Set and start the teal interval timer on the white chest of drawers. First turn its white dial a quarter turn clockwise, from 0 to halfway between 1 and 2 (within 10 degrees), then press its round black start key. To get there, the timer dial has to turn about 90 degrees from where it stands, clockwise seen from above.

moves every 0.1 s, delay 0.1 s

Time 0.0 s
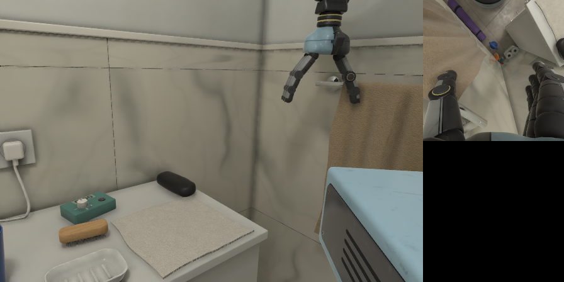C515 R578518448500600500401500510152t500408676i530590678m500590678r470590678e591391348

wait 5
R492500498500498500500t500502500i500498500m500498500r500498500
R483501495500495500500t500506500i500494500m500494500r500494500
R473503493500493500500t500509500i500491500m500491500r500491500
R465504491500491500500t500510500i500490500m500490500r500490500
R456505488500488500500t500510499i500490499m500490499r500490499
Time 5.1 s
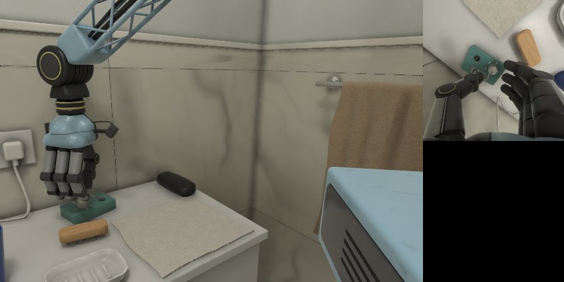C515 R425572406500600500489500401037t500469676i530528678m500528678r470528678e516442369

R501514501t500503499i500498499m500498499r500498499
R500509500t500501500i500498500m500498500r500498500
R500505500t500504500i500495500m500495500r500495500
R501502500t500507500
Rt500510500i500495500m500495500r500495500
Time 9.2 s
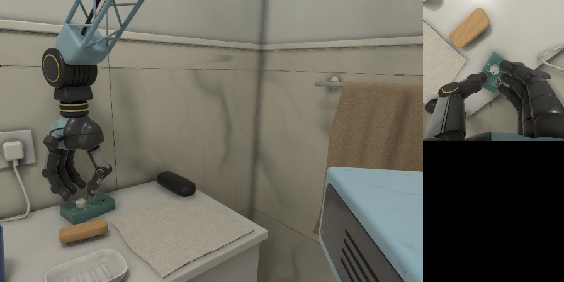C515 R426571408498600503401497515028t500475675i530523677m500526678r470523677e506434354

R518498518505500504500
R514499515504500503500
R509499509502500502500t500499500
R505500505501500501500
R502500502
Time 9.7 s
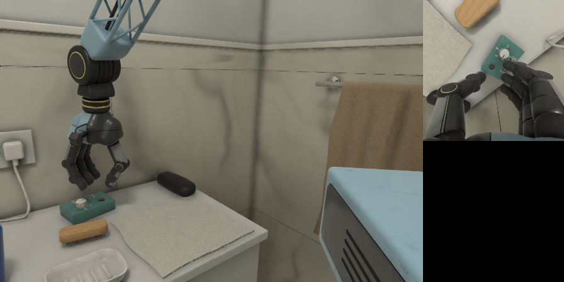C515 R433570416491599510401490514031t500472676i530526678m500526678r470526678e512428355

hold
hold
Rt500504501i500499501m500499501r500499501
Rt500519502i500492503m500496505r500492503
Rt500545498i500494509m500490508r500493509
Rt500565486i500488509m500488508r500488509
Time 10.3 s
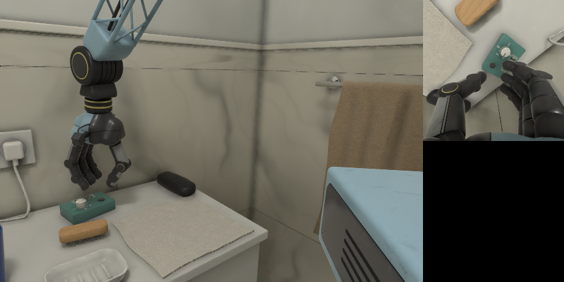C515 R434570417491599511402490514027t500476677i530525679m500526680r470525679e512428355

Rt500561479i500489507m500488505r500489507
Rt500542480m500492502
Rt500530481m500486500
Rt500515489i500495498m500489499r500495498
Rt500507493i500493491m500470489r500493491
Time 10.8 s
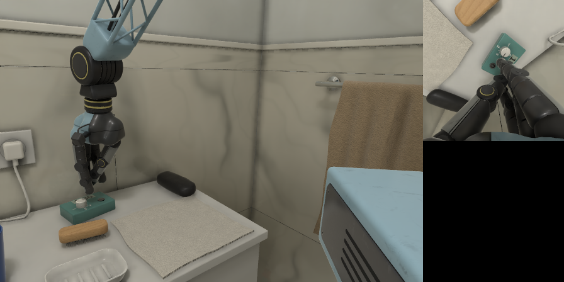C515 R434570417491599511402490514000t500523675i530513689m500539692r470513689e512428355

Rt500492498i500495472m500470470r500492472
Rt500479501i500501453m500473450r500500452
Rt500475502i500511454m500482452r500511454
Rt500476506i500511475m500482461r500513475
R501500500t500485504m500488476
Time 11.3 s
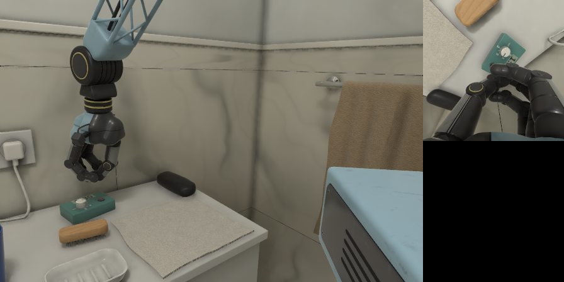C515 R434570417491599511402490514000t500514669i530505644m500531663r470504643e512428355

Rt500493501i500504496m500500494r500505497
Rt500497501m500499495
R500503500m500498495r500502497
R501509500t500500501m500498495
R501515500m500498497
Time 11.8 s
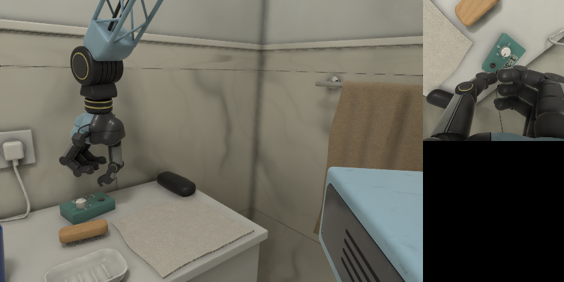C515 R434570417491599511402490514000t500498675i530514632m500517636r470514633e512428355

R501517499
R501514499t500501501
R501510500
R500508500
R500506500t500502500m500499499
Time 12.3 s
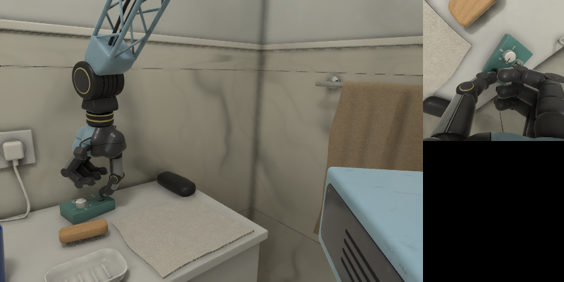C515 R434578416491599511402490514000t500498676i530514632m500516633r470514633e510432357

R500504500
hold
hold
R500497500
R500490499t500498502
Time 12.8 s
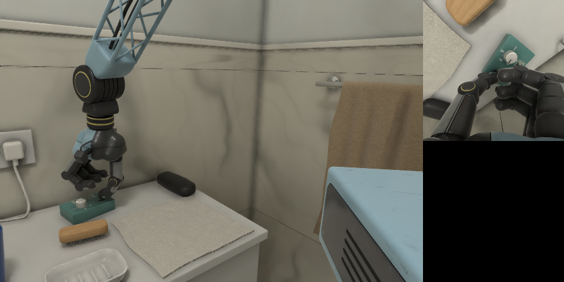C515 R434579417491599511402490514000t500502675i530514632m500515632r470514633e510433358

R502479498
R503468496t500499501
R506459493
R509454489t500500499
R510452487
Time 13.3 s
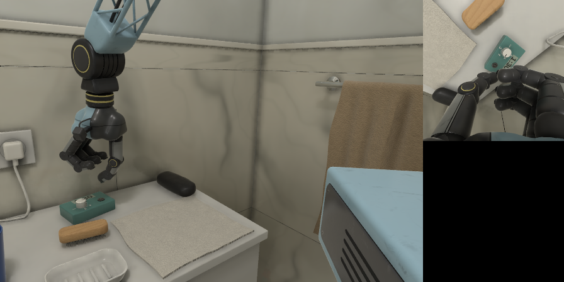C515 R436564414491599511402489514000t500500677i530514632m500515632r470514633e514424354

R510454487
R509463488
R507472490
R505483493
R503491497
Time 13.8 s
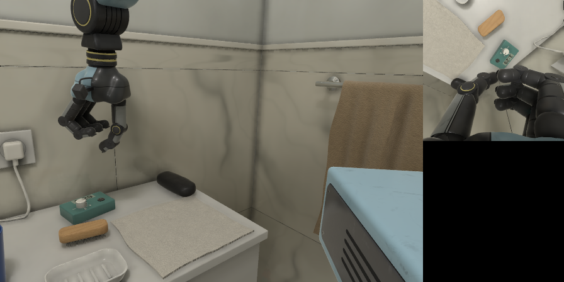C515 R441544408491599511402489514000t500500676i530514632m500515632r470514633e523409345

R502497499
hold
hold
hold
hold
hold
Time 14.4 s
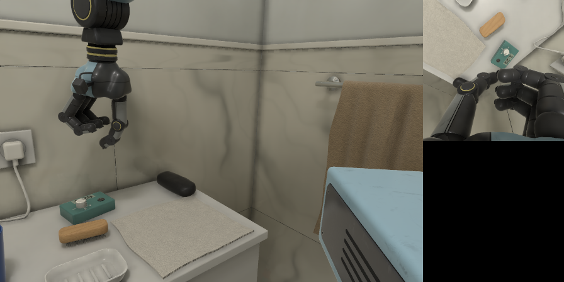C515 R441542408491599511402490514000t500500676i530514632m500515632r470514633e524407344

hold
hold
hold
hold
hold
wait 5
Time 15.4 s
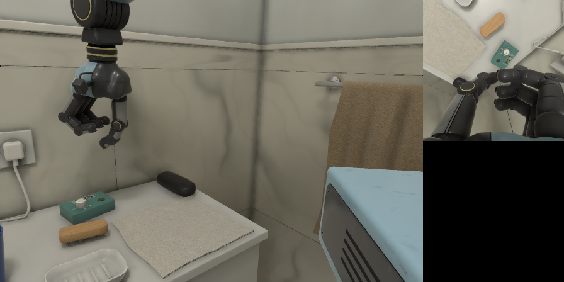C515 R441542408491599511402490514000t500500676i530514632m500515632r470514633e524407344

done
